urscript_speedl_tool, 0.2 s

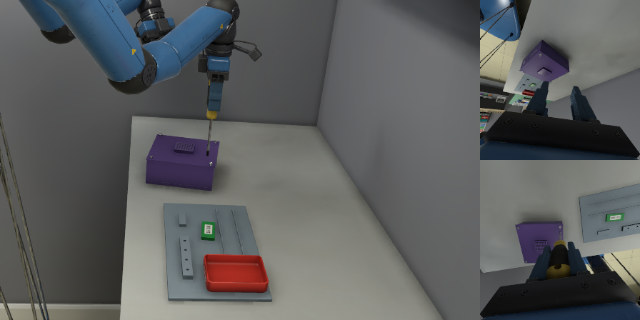R -10 498 1477, 0 100 2, 11 2 -99, 31. L -146 485 1741, 42 80 -44, 81 -11 58, 44. Base. Camera 735, 4 40 92, 99 -11 0

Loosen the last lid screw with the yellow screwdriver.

speedl(in_tool([-0.080, 0.009, 0.000, 0.05, 0.01, 2.02]), a=5) # right
rq_move(255) # right
speedl(in_tool([0.000, 0.000, 0.000, 0.00, 0.00, 0.00]), a=5) # left
rq_move(135) # left
set_base([0.000, 0.000, 0.00])
